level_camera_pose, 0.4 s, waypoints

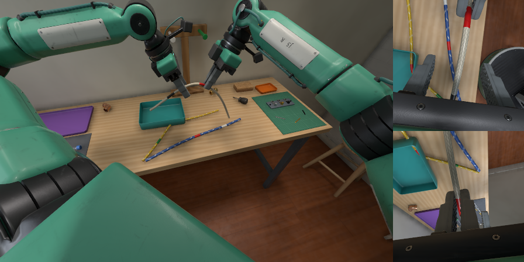R 37 274 464, -48 87 -10, 21 0 -98, 6. L -40 277 449, 42 90 9, 20 0 -98, 60. Camera 1355, 0 73 68, 100 0 0
R509569366452587490521500402006 L490569362542590509520500402060

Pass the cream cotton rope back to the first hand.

R509569366452587490521500402000 L490569362542590509520500402017
